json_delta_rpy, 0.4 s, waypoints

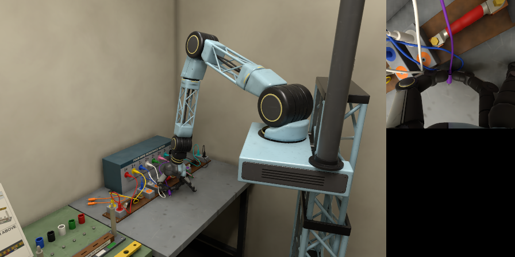R 580 -270 22, 25 -4 -97, -75 -64 -17, 6, tips 0 -17 158, 30 125 157, 0 12 161, -30 129 153. Base. Camera 78 1042 832, 26 -91 -32, -96 -28 1

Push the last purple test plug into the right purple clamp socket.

{"arm": {"position": {"x": -0.2, "y": -0.9, "z": -5.0}, "rotation": {"roll": 0.9, "pitch": -2.1, "yaw": 0.8}, "grip": 0.00, "thumb": {"thumb_x": 0.0, "thumb_y": 22.3, "thumb_z": -14.9}, "index": {"index_x": 0.0, "index_y": -9.8, "index_z": 7.7}, "middle": {"middle_x": 0.0, "middle_y": -34.1, "middle_z": -26.7}, "ring": {"ring_x": 0.0, "ring_y": -8.2, "ring_z": 8.1}}}
